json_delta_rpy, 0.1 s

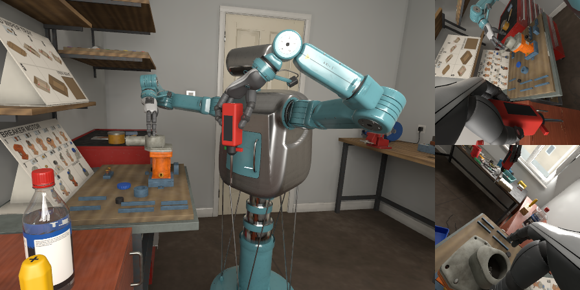R 444 -213 241, -2 0 -100, 50 87 -1, 96, tips 15 -12 123, 24 106 124, 6 106 125. L 459 270 325, 35 9 -93, -23 97 0, 36, tips 16 -21 124, 22 -72 126, 5 -72 126. Base. Camera 916 751 392, -64 -75 -19, -76 64 3

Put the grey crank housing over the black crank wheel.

{"right": {"position": {"x": -0.5, "y": -1.1, "z": 8.9}, "rotation": {"roll": 0.0, "pitch": 0.0, "yaw": 1.0}, "thumb": {"thumb_x": 0.1, "thumb_y": 5.0, "thumb_z": 0.9}, "index": {"index_x": 0.2, "index_y": -8.5, "index_z": 0.4}, "middle": {"middle_x": 0.0, "middle_y": -5.9, "middle_z": 0.0}}, "left": {"grip": 0.22}}
